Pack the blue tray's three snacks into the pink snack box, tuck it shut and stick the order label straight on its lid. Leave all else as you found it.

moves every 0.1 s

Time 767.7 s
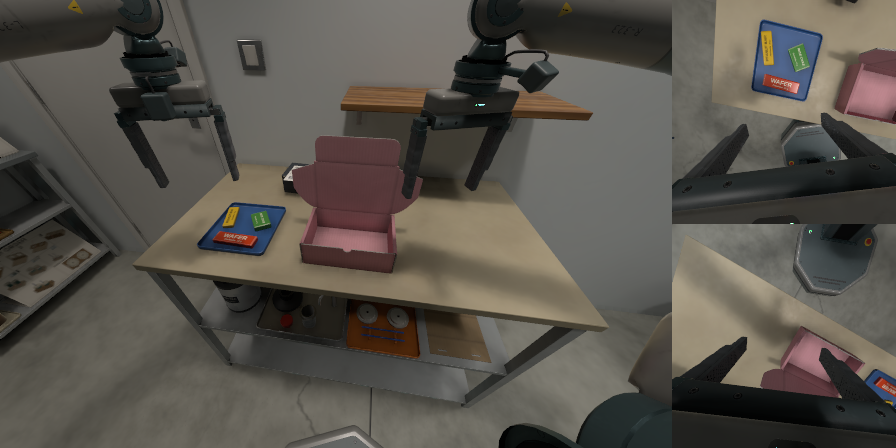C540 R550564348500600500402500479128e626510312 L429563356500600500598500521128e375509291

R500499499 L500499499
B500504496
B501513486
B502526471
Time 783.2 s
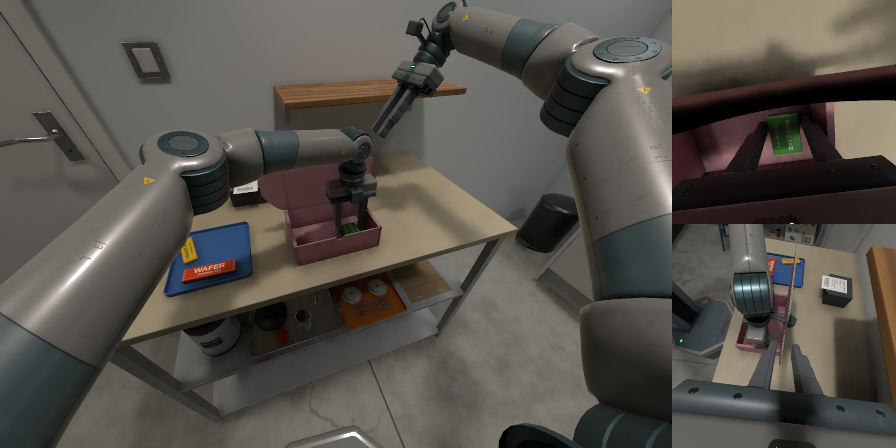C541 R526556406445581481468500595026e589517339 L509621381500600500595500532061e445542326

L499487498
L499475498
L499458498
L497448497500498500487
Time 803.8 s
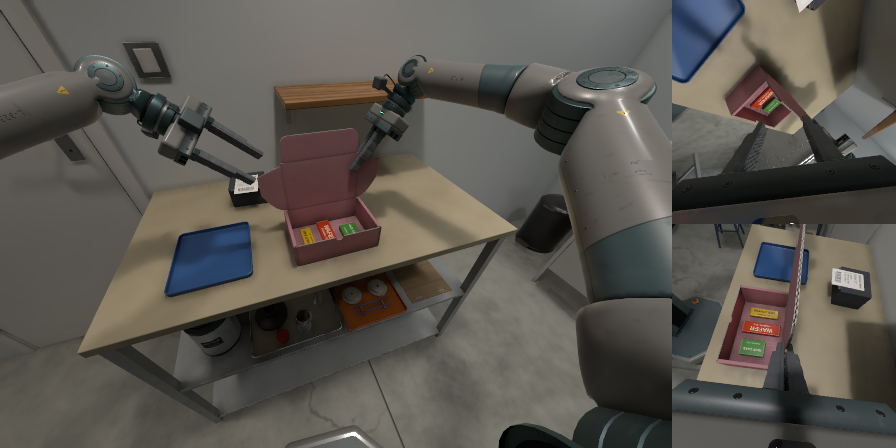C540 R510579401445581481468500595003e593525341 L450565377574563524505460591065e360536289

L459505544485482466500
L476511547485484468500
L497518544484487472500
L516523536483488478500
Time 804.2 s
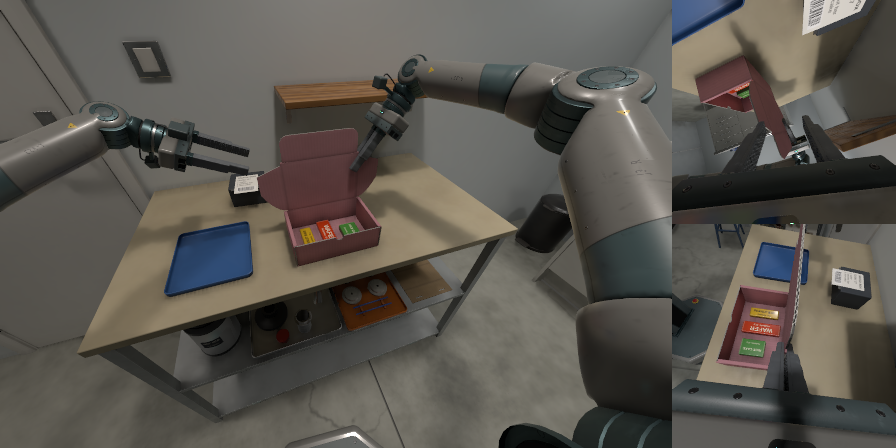C541 R510579401445581481468500595003e593525341 L442568390586542528480477595065e359552290

L527523523483490484500
L527520509485492490500
L520514500489495494500
L511508497
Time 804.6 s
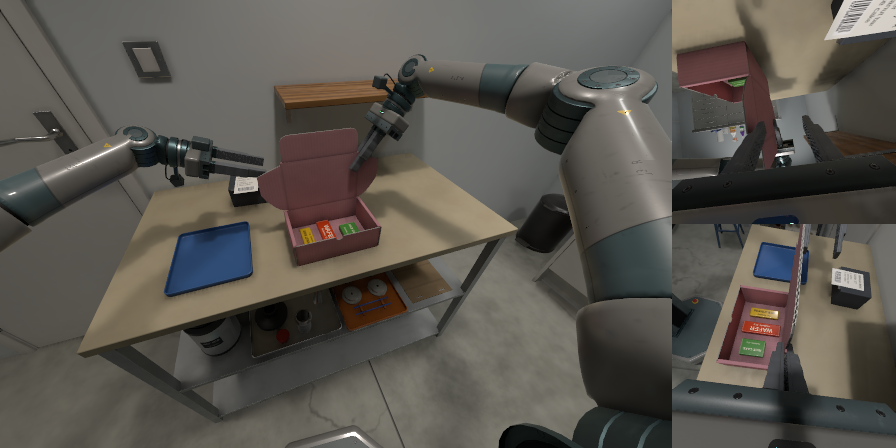C541 R510579401445581481468500595003e593525341 L450575396589534530469498595065e363559294

hold
L502500498
hold
hold
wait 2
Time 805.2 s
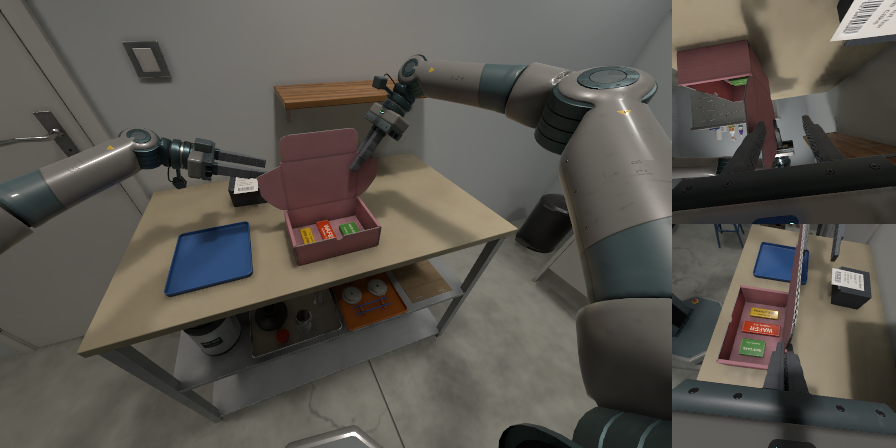C541 R510579401445581481468500595003e593525341 L451576395589534530468500595065e363559294

hold
L501499499
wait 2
L502498491
L504498484
L506498479500499500500
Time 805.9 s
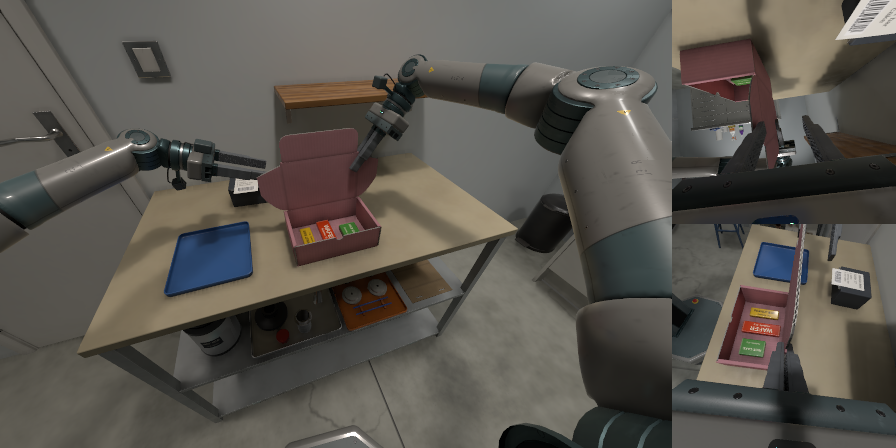C541 R510579401445581481468500595003e593525341 L452576393589534530468500595065e362559293

L509499477e490495490
L515499478e492495491
L521499480
L527499485
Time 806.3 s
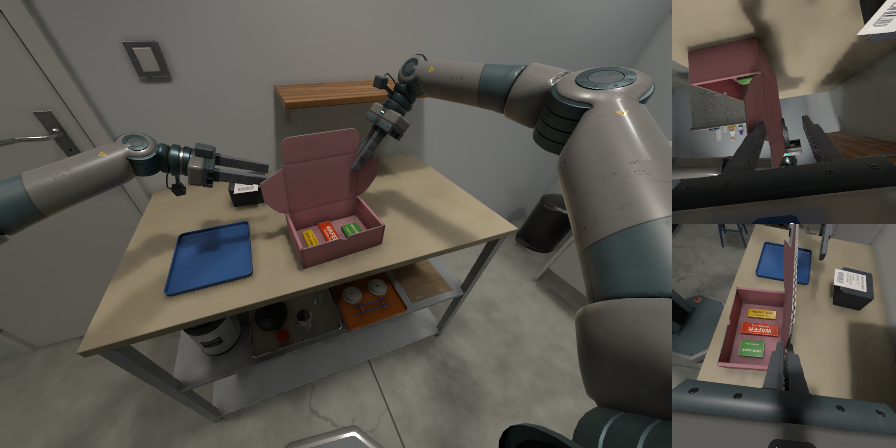C541 R511579401445581480466500594003e592525341 L455576387589534531467500594064e358557289

L531499491
L535499497
L537499502
L536499504
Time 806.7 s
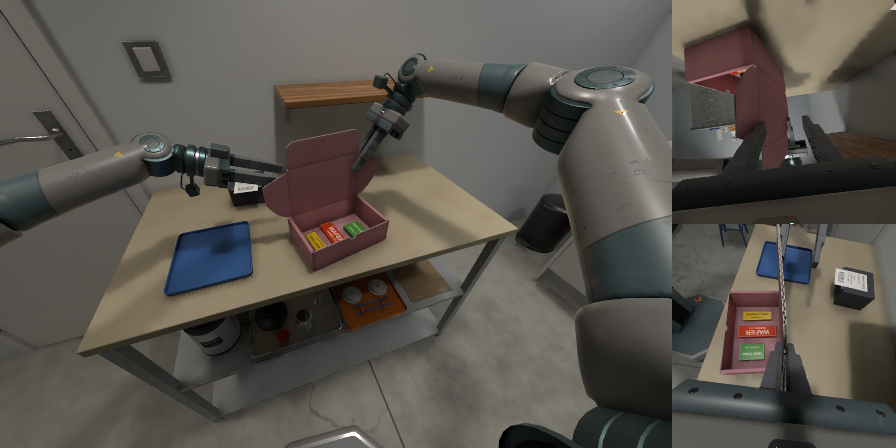C541 R511579401446581480465500594008e592525341 L466575386589534531467500595064e360556292

L531499505
L521500503
L513500502500500500460
L507500500500500500460
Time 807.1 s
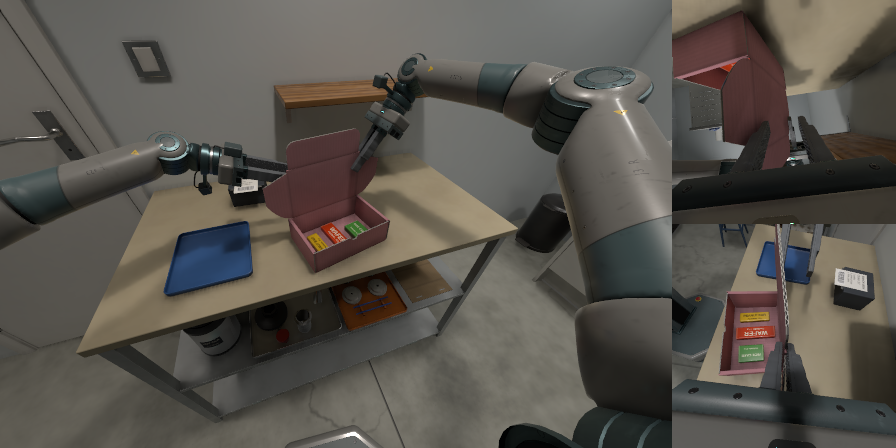C541 R511579401446581480466500594007e592525341 L472575387589534530468500595035e364555296

L504500500500500500460
L502499499500500500478
hold
hold
R499498500500502500536
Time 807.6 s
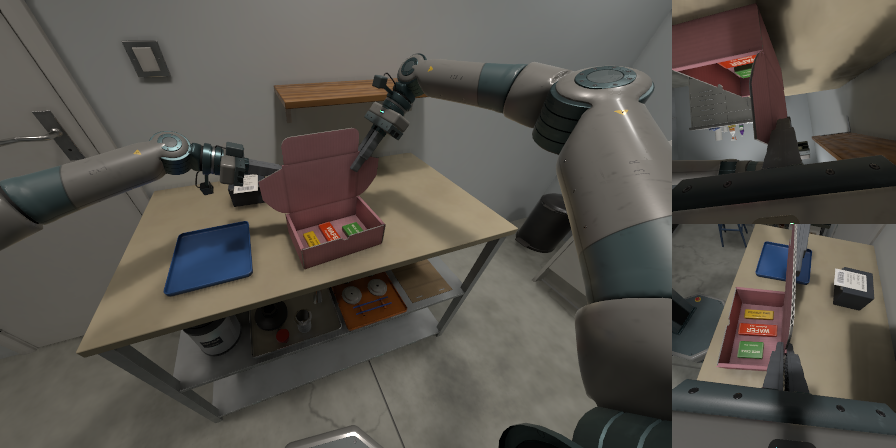C541 R511579401445581480466500594004e592525341 L472575387589534530468500595000e364555296

hold
hold
hold
R502499499
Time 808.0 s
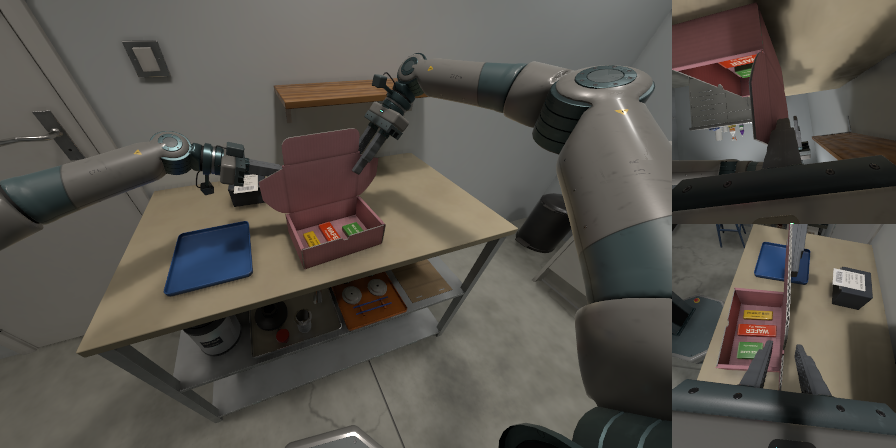C541 R510578401445581480467500594040e592525341 L473575387589534530468500595000e365555296

R512499500
R525499500
R536499497
R540499492 L500499499
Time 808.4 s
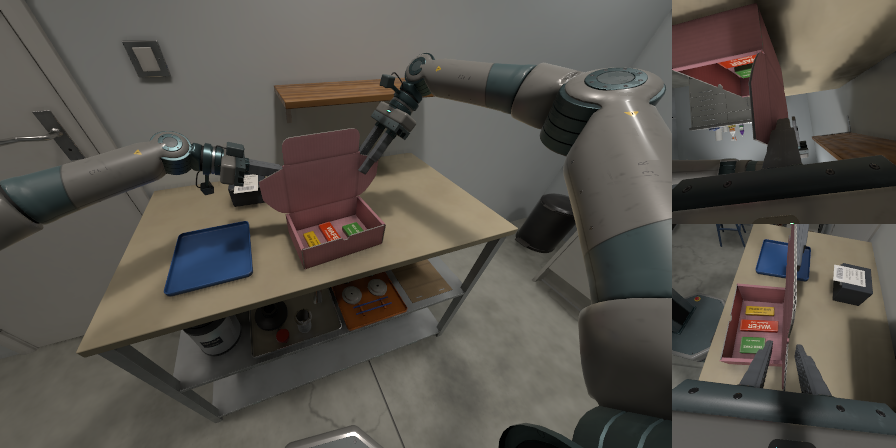C541 R517579401445581481468500595040e596525340 L473575387589534530468500595000e365555296

R532499485
R521499480e526498486
R508499475e521495488
R499499473500500500500
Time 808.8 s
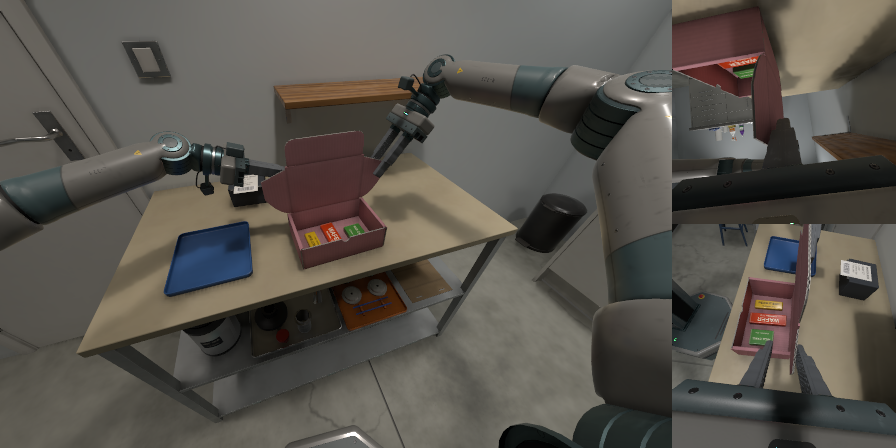C541 R525579396445581481468500595040e605525335 L473576387589534530468500595000e364555296

R490499474
R486500476 L500500498501500500500
R489501478 L502500493507500502500
R496504479 L504501486514500505500
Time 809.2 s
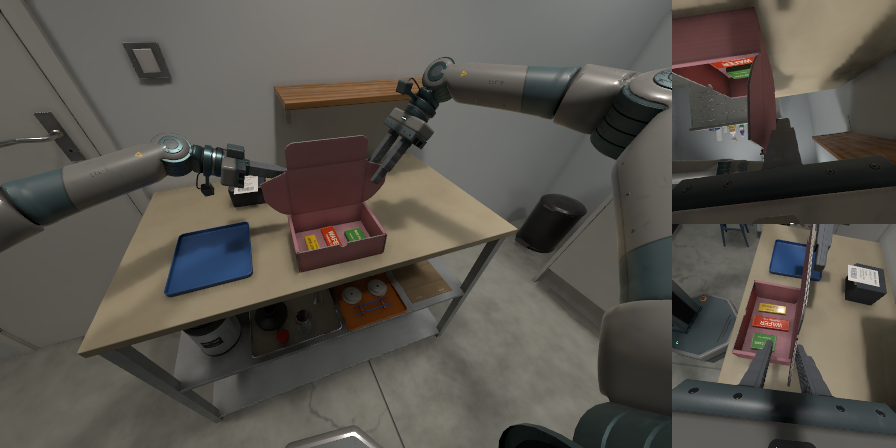C541 R522579390445581481468500595040e609524332 L473576387589534530468500595000e364556296

R504509477 L507503478522500508500
R507513475 L509505471529500510500
R509518474 L510509467533500511500
R508522474e518508490 L511512466536500512500
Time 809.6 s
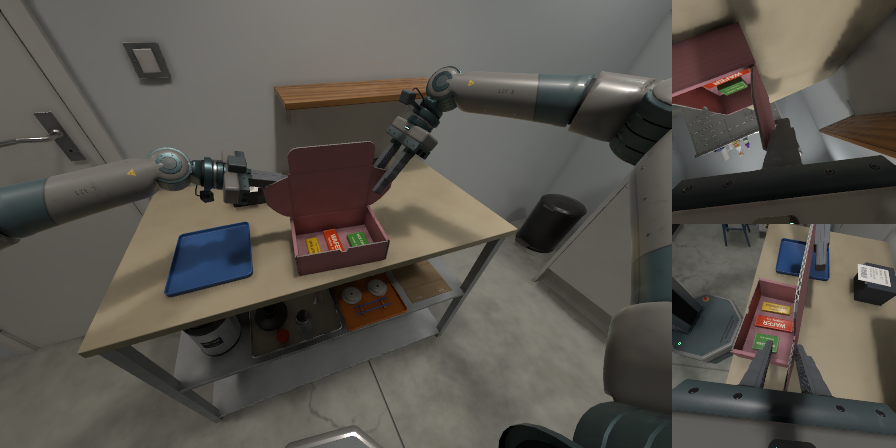C541 R523583383445581481468500595040e616526329 L475578381586533539469473591000e359553290

R508524477e515509492 L511514469534501511500
R507524481e512509494 L511515471532501510500e505448497
R508514487 L510517474530501510500e515442505
R510498493 L508519476530500510500
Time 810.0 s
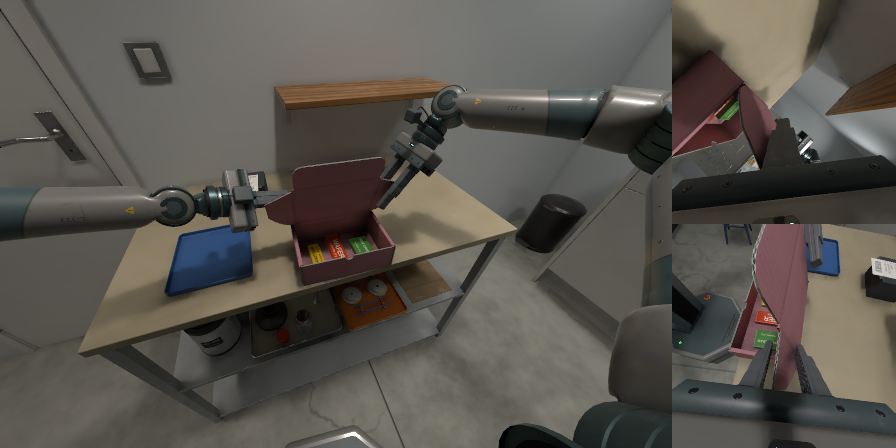C540 R525590376445581481468500595040e621528326 L479583371582525551476434571000e359539288

R512478503502500497540 L504519481526499509500
R511460514507501491540
R502451520512502485540e477458500 L498506494
R487449521515503481520e463447503
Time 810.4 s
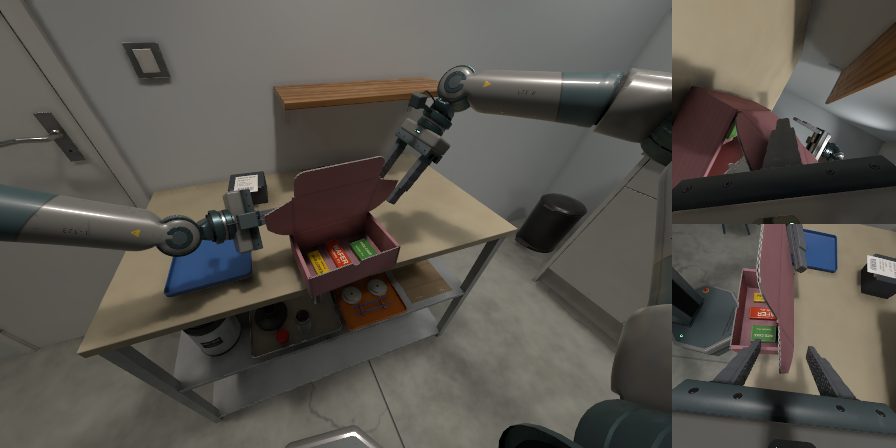C541 R529583378448584485468498595080e619522325 L480588366580519557481419555000e363530291

R471454513517504479500e451442504 L499500498501500501500
R456463503518504478500e441439503
R446474491518504477500e433439501
R441485481519503476500e424440498
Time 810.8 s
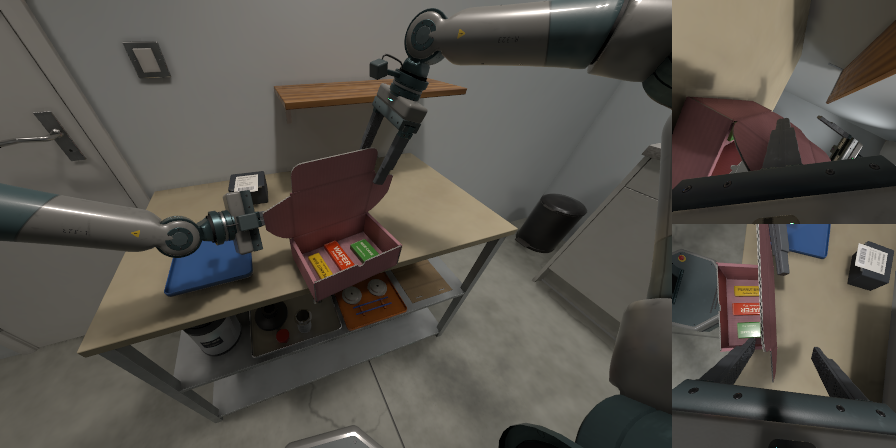C540 R519570382469595503470488595100e603502325 L480588366580520557482418554000e364530291

R440494474516503479500e422448497
R441501471512501485500e427461497
R449505473507500491500
R461507480
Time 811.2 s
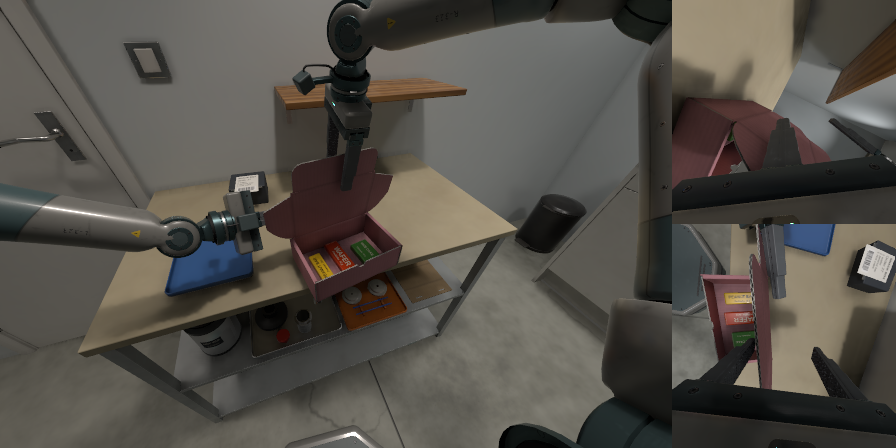C540 R500568374491598520469479593100e580488324 L480588366580519557481418554000e364530291

R476512483
R490520482
R499530483500500501500 L501499499
R503537487
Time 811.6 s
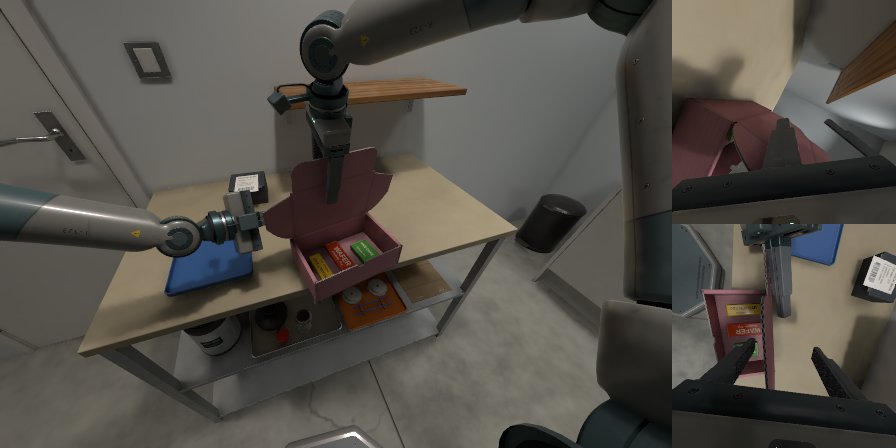C540 R492574368493597522468478592100e574487325 L480588366580520557481418554000e364530291

R502538496e496512511
R500535504
R496529512
R495527517
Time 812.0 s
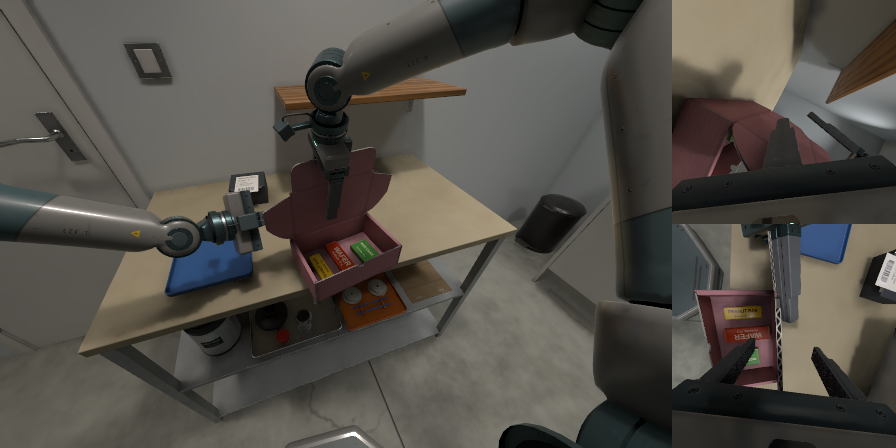C540 R492583368492597522468477592100e574490328 L480588366580519557482418554000e364530292

R496528519
R499526516
hold
hold
